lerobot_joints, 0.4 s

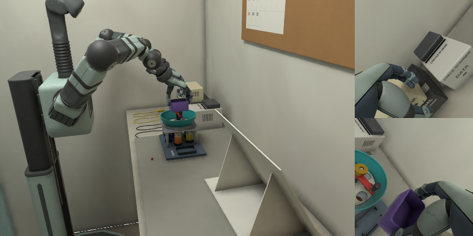R joints 145 36 64 115 66 -8 -18, 484 -146 250, 0 0 -100, 99 11 0, 65, tips 13 1 105, 20 79 105, 5 79 105, -8 36 47. L joints 147 43 40 107 51 -3 -31, 540 260 196, 1 0 -100, -100 1 -1, 45, tips 12 -10 105, 20 -68 105, 6 -68 105, -9 -34 55. Torso joints 712. Base. Camera 288 -1310 620, 15 93 -35, 98 -18 -5
{"right_j1.pos": 145.1, "right_j2.pos": 36.2, "right_j3.pos": 63.6, "right_j4.pos": 115.1, "right_j5.pos": 66.2, "right_j6.pos": -7.7, "right_j7.pos": -17.9, "right_grip.pos": 81, "right_thumb_x.pos": 12.5, "right_thumb_y.pos": 0.9, "right_thumb_z.pos": 104.5, "right_index_x.pos": 19.7, "right_index_y.pos": 78.5, "right_index_z.pos": 105.4, "right_middle_x.pos": 5.3, "right_middle_y.pos": 78.9, "right_middle_z.pos": 105.1, "right_ring_x.pos": -8.2, "right_ring_y.pos": 35.5, "right_ring_z.pos": 47.0, "left_j1.pos": 146.6, "left_j2.pos": 42.6, "left_j3.pos": 39.7, "left_j4.pos": 107.1, "left_j5.pos": 50.8, "left_j6.pos": -3.4, "left_j7.pos": -31.1, "left_grip.pos": 56, "left_thumb_x.pos": 12.2, "left_thumb_y.pos": -10.5, "left_thumb_z.pos": 104.8, "left_index_x.pos": 19.8, "left_index_y.pos": -68.1, "left_index_z.pos": 105.2, "left_middle_x.pos": 5.8, "left_middle_y.pos": -67.7, "left_middle_z.pos": 105.2, "left_ring_x.pos": -8.5, "left_ring_y.pos": -33.8, "left_ring_z.pos": 55.1, "t1.pos": 711.8, "forward.pos": 0.0, "left.pos": 0.0, "turn_left.pos": 0.0}

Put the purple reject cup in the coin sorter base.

{"right_j1.pos": 137.8, "right_j2.pos": 32.8, "right_j3.pos": 59.1, "right_j4.pos": 115.7, "right_j5.pos": 63.3, "right_j6.pos": 2.7, "right_j7.pos": -10.6, "right_grip.pos": 63, "right_thumb_x.pos": 13.0, "right_thumb_y.pos": 15.6, "right_thumb_z.pos": 104.9, "right_index_x.pos": 19.8, "right_index_y.pos": 70.1, "right_index_z.pos": 105.8, "right_middle_x.pos": 5.5, "right_middle_y.pos": 72.0, "right_middle_z.pos": 104.3, "right_ring_x.pos": -8.2, "right_ring_y.pos": 35.1, "right_ring_z.pos": 47.4, "left_j1.pos": 146.7, "left_j2.pos": 42.7, "left_j3.pos": 39.7, "left_j4.pos": 107.2, "left_j5.pos": 50.8, "left_j6.pos": -3.4, "left_j7.pos": -31.0, "left_grip.pos": 56, "left_thumb_x.pos": 12.3, "left_thumb_y.pos": -10.6, "left_thumb_z.pos": 104.8, "left_index_x.pos": 19.8, "left_index_y.pos": -67.7, "left_index_z.pos": 105.3, "left_middle_x.pos": 5.7, "left_middle_y.pos": -67.7, "left_middle_z.pos": 105.1, "left_ring_x.pos": -8.5, "left_ring_y.pos": -33.7, "left_ring_z.pos": 55.0, "t1.pos": 711.8, "forward.pos": 0.0, "left.pos": 0.1, "turn_left.pos": 0.0}
